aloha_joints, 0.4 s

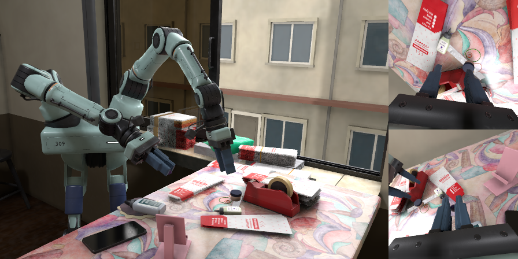R joints -5 75 42 77 49 -14 78, 535 265 143, 49 72 -49, 75 -64 -19, 13. L joints 8 40 -22 78 -19 37 85, 500 447 123, 19 25 -95, -97 -8 -21, 45. Torso joints 338. Camera 1455 184 485, -96 16 -24, 16 99 2
[0.134, 0.700, -0.378, 1.357, -0.339, 0.653, 1.489, 0.48, -0.090, 1.307, 0.732, 1.344, 0.861, -0.251, 1.367, 0.14, 0.338]

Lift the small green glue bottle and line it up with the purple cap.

[0.052, 0.940, -0.487, 1.165, -0.492, 0.639, 1.502, 0.48, 0.217, 1.369, 1.050, 1.499, 0.592, -0.106, 1.372, 0.00, 0.338]
